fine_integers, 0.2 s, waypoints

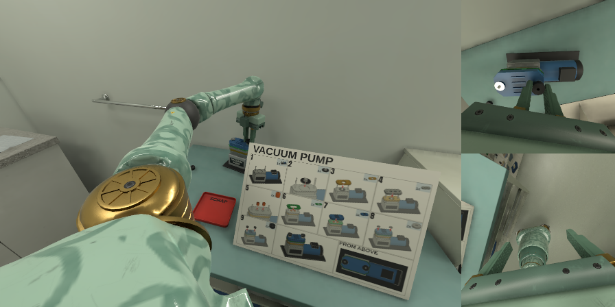R 448 -157 1024, 0 0 -100, 0 -100 0, 110. L 441 646 996, 0 1 -100, 36 -93 0, 23. Base. Head 67 33. Camera 118 82 1352, 33 77 -55, 92 -39 0
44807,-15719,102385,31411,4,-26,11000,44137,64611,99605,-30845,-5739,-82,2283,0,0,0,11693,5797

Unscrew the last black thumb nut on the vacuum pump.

44783,-15733,102394,31413,4,-16,11000,44191,64625,99646,-29020,-11896,-59,1472,-2,2,2,11689,5798
